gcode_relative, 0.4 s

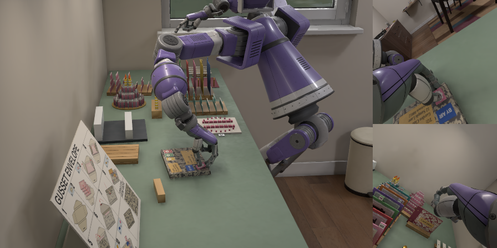R 541 -80 272, 25 24 -94, 68 64 35, 0, tips 33 78 94, 28 110 121, 5 40 64, -10 38 59. L -89 619 34, 5 6 -100, 64 77 8, 10, tips 15 -34 125, 23 -59 125, 6 -59 126, -10 -40 66. Base. Camera -923 1726 730, 59 -72 -37, -78 -63 -1

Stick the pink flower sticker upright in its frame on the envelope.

T2 G91 G1 X-0.1 Y0.4 Z-2.2 A-8.8 B7.1 C-0.6 S9.6
